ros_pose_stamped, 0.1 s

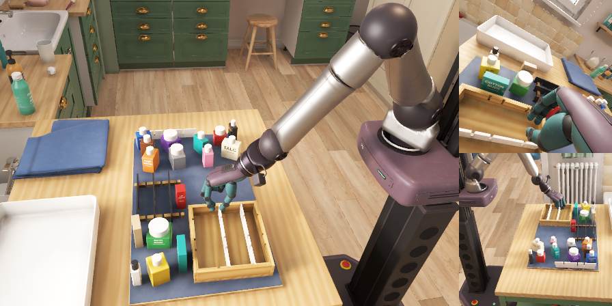R 574 42 117, 9 8 -99, 96 -28 7, 10, tips 15 34 124, 23 58 125, 6 59 125, -10 41 66, -22 39 59. Base. Camera 707 745 872, -17 -76 -63, -98 17 6
pose: {position: {x: 0.5743, y: 0.0422, z: 0.1172}, orientation: {x: -0.798, y: -0.599, z: -0.062, w: 0.005}}
gripper: {position: 0.0096}
thumb: {thumb_x: 0.0147, thumb_y: 0.0343, thumb_z: 0.1242}
index: {index_x: 0.0233, index_y: 0.0584, index_z: 0.1254}
middle: {middle_x: 0.0063, middle_y: 0.0593, middle_z: 0.1251}
ring: {ring_x: -0.0099, ring_y: 0.0405, ring_z: 0.0662}
little: {little_x: -0.0217, little_y: 0.0391, little_z: 0.0592}
base: {forward: 0.0000, left: 0.0000, turn_left: 0.000}

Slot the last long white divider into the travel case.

pose: {position: {x: 0.5874, y: -0.0293, z: 0.1184}, orientation: {x: -0.855, y: -0.517, z: -0.048, w: 0.003}}
thumb: {thumb_x: 0.0148, thumb_y: 0.0342, thumb_z: 0.1242}
index: {index_x: 0.0233, index_y: 0.0583, index_z: 0.1254}
middle: {middle_x: 0.0063, middle_y: 0.0591, middle_z: 0.1250}
ring: {ring_x: -0.0099, ring_y: 0.0405, ring_z: 0.0655}
little: {little_x: -0.0215, little_y: 0.0391, little_z: 0.0593}
base: {forward: -0.0001, left: -0.0002, turn_left: 0.000}
